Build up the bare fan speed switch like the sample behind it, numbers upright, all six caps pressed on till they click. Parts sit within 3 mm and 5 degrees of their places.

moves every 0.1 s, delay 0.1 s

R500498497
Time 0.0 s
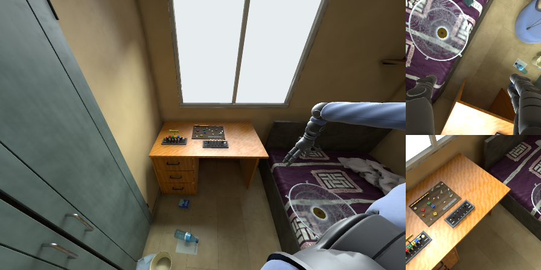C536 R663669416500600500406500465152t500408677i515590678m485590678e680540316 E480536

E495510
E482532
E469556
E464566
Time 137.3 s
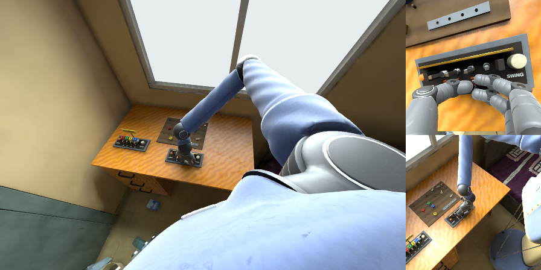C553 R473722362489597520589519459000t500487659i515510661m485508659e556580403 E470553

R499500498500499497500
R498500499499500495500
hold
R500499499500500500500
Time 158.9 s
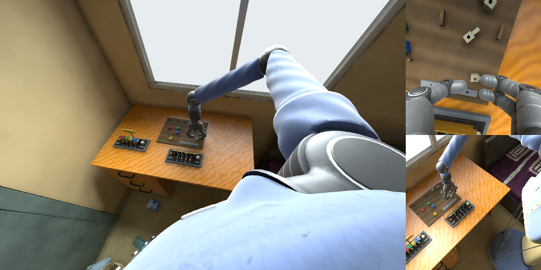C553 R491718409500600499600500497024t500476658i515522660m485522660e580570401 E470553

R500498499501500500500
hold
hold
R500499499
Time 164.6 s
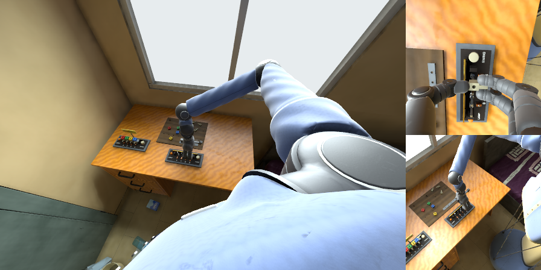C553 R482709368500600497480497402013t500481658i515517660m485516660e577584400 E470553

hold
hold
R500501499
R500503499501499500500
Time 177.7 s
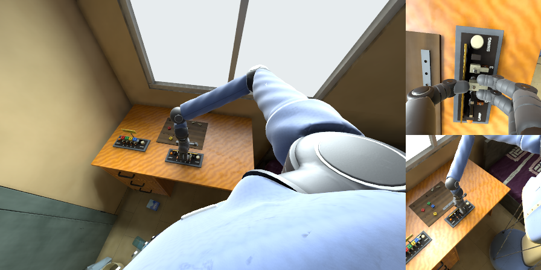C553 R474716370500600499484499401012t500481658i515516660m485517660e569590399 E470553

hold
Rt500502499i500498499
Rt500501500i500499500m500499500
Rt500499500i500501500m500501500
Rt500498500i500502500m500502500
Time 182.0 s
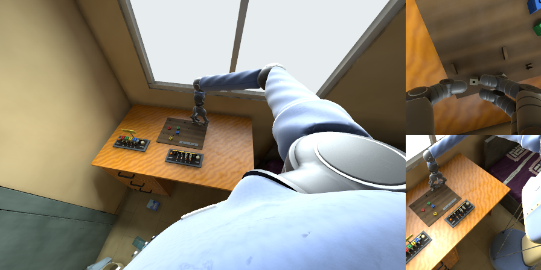C553 R498718447499600499416500555023t500476658i515522660m485522660e584587397 E470553

hold
hold
hold
hold
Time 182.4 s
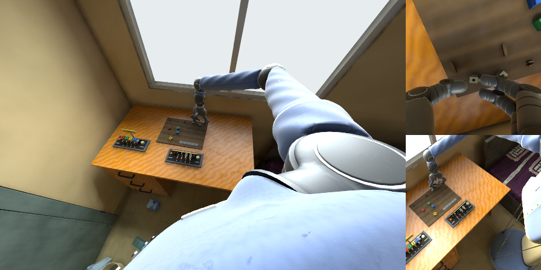C553 R498718448499600500417499556023t500476658i515522660m485522660e584587397 E470553

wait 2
R499502498
R499506498
R500510499
R500511499500501500500
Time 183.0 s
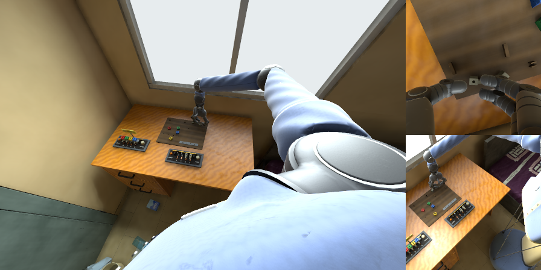C553 R498720448500600500417500556023t500476658i515522660m485522660e583588397 E470553

R499510499
R499508499
R500505498
R500502498
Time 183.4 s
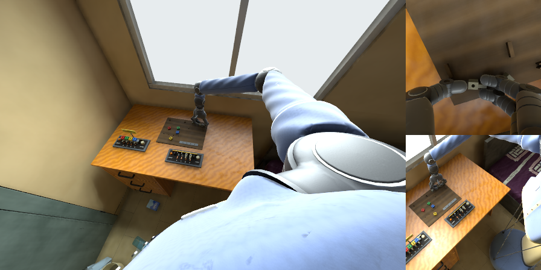C553 R498725448500600500417500556023t500476658i515522660m485522660e581591396 E470553

hold
hold
R500498499t500505501i500496500m500495500
Rt500506501i500495500
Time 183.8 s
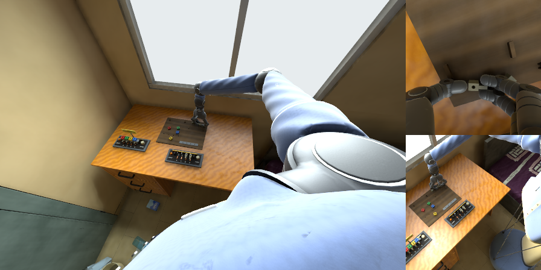C553 R498726448499600500417500556023t500476658i515522660m485522660e581591396 E470553

Rt500505500i500495500m500494500
Rt500504500i500495500m500494500
Rt500498499i500495500m500500499
Rt500500499i500499500m500498499
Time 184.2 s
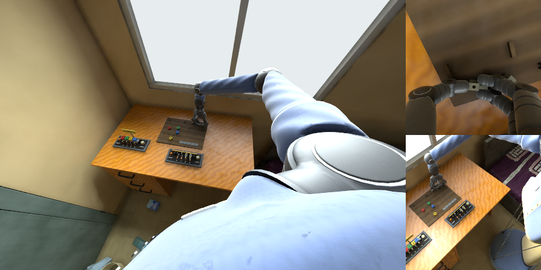C553 R498726448499600500417500556013t500481660i515517660m485517661e581591396 E470553

Rt500502498i500499499m500497498
Ri500500499
Rt500503499i500499499
hold
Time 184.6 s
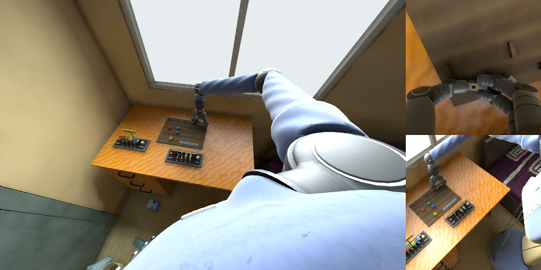C553 R498726448499600500417500556014t500480658i515516660m485517660e581591396 E470553

hold
R500496499
R500493498
R499490496500498500500
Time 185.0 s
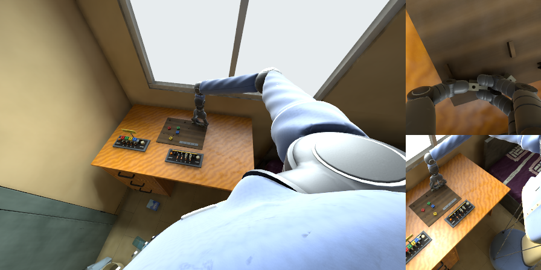C553 R498725448499600500417500556013t500481659i515516660m485517660e581591396 E470553

R497488492500495500500
R492487482500487500500
R488488471500479499500e498490503
R484488461500473499500
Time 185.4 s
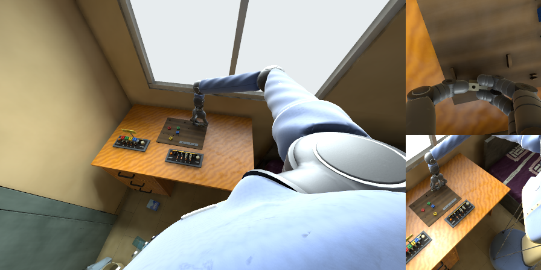C553 R496721442499600500410499544013t500481659i515516660m485517660e583589396 E470553

R481487455499468500500t500503499i500498499m500497499
R480488452499465500500
R480487452499465500500i500497499m500496499
R480488451499465499500t500504499e489493504
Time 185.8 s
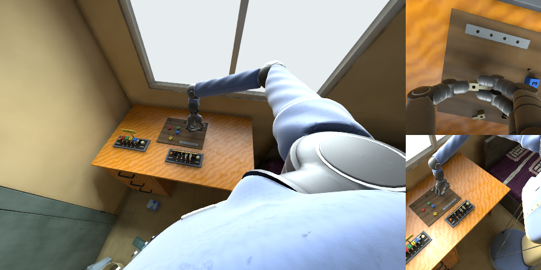C553 R488716423500600500400500495013t500481659i515516660m485517660e583584398 E470553

R480489451499465499500t500504498e485492505
R479489452499465500500e483492505
R480490452498465500500
R480491451498464500500
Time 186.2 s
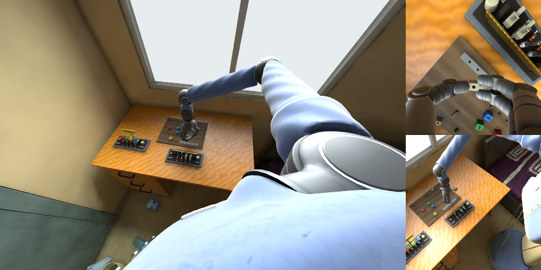C553 R479712402500600500417500444012t500481658i515516660m485516661e578581400 E470553

R480492451499465500500
R481494453499466500500
R482495457499468500500e475499503
R485497464499475500500e478500502
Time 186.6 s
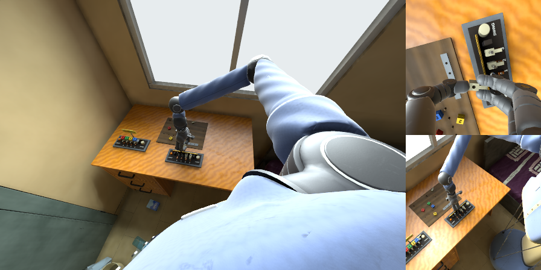C553 R471709382501600499457499410012t500481658i515516660m485516661e568580402 E470553

R489499473499481500500e483501501
R493500484499488500500t500502499
R496500492499495500500i500498499
Rm500497498
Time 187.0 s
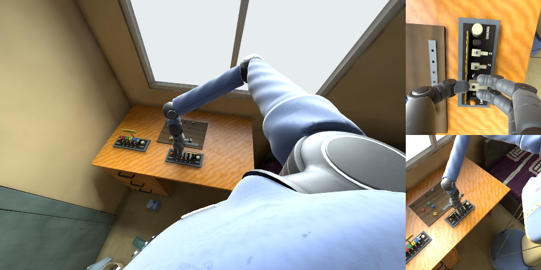C553 R467709372501600498482499402012t500481658i515516660m485516661e560579403 E470553

R500499498500500500500
hold
hold
hold
hold
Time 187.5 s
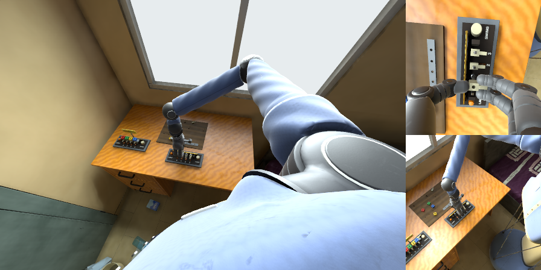C553 R467709371501600498482498402013t500481659i515516660m485516660e559580402 E470553

hold
R499501499500499500500
R499504498500498500500
R499504498
R500503499
R500504499
